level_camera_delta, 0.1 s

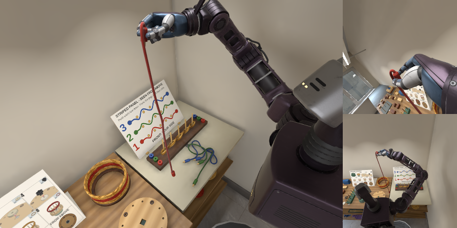R -71 152 433, -50 10 -86, -86 -13 49, 4, tips 14 28 105, 13 52 105, 6 38 53, -9 36 48, -18 35 44. Base. Camera 908, -5 68 73, 100 8 0

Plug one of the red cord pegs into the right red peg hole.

R500500500500500500496t499508498i501493498m500500500r500500500l500499500 B500500500
